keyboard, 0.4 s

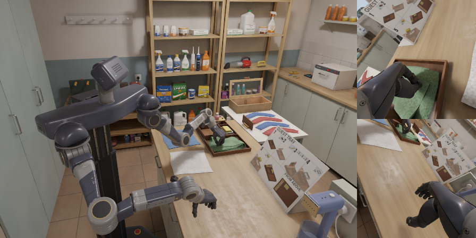R 108 813 742, 0 100 0, 70 0 71, 68, tips 15 5 124, 21 88 125, 4 88 125, -13 88 122, -27 87 110. L 285 893 1392, 0 100 0, -86 0 51, 0, tips 13 -47 121, 21 -46 124, 6 -51 125, -12 -45 119, -28 -49 110. Base. Camera 927, 0 45 90, 100 -1 0

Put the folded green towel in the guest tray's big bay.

L> d1 r2
